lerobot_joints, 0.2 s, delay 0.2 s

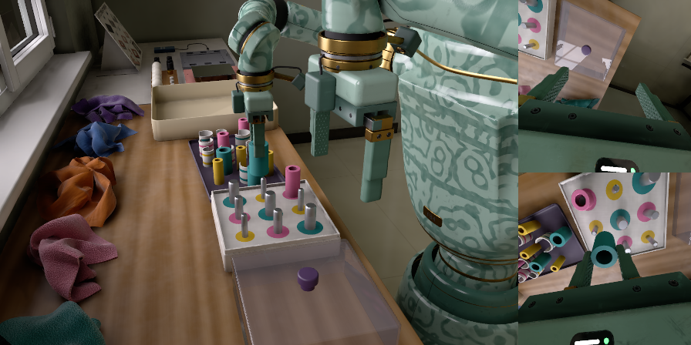R joints 126 33 -98 104 -109 109 -134, 510 -129 180, -1 -1 -100, 20 98 -2, 38. L joints 141 41 -99 91 163 -130 98, 528 229 309, 0 0 -100, 0 100 0, 110. Torso joints 182. Base. Camera 774 638 552, -29 -83 -47, -94 34 -2
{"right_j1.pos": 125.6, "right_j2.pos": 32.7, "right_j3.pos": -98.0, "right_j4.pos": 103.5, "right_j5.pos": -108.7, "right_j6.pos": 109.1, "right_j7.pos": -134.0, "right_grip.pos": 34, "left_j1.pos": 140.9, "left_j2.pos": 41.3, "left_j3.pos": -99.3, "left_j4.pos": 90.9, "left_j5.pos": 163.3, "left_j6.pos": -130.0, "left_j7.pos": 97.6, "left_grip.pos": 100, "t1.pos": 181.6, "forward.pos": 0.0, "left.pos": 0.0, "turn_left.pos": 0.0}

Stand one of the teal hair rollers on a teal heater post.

{"right_j1.pos": 123.8, "right_j2.pos": 19.4, "right_j3.pos": -93.9, "right_j4.pos": 101.6, "right_j5.pos": -108.0, "right_j6.pos": 107.9, "right_j7.pos": -121.5, "right_grip.pos": 29, "left_j1.pos": 140.9, "left_j2.pos": 41.3, "left_j3.pos": -99.2, "left_j4.pos": 90.9, "left_j5.pos": 163.3, "left_j6.pos": -130.0, "left_j7.pos": 97.6, "left_grip.pos": 100, "t1.pos": 181.6, "forward.pos": 0.0, "left.pos": 0.1, "turn_left.pos": 0.0}
